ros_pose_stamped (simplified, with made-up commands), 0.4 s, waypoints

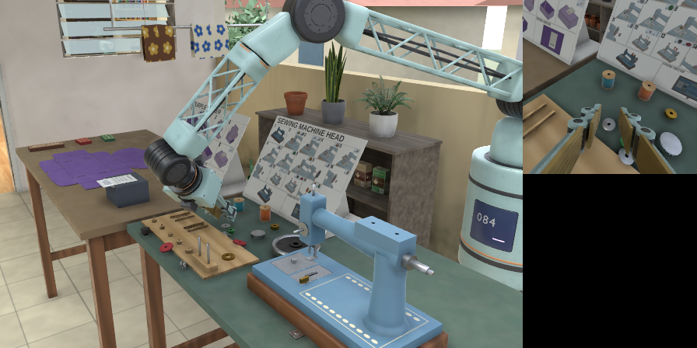R 699 -498 47, -64 -37 -67, -50 87 0, 36. Base. Camera 1348 634 610, -54 -78 -32, -82 57 -1
pose: {position: {x: 0.6992, y: -0.4985, z: 0.0469}, orientation: {x: 0.236, y: -0.884, z: 0.105, w: 0.390}}
gripper: {position: 0.0361}
base: {forward: 0.0000, left: 0.0000, turn_left: 0.000}

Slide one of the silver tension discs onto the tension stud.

pose: {position: {x: 0.6979, y: -0.4979, z: 0.0448}, orientation: {x: 0.236, y: -0.884, z: 0.103, w: 0.391}}
base: {forward: 0.0000, left: -0.0002, turn_left: 0.000}
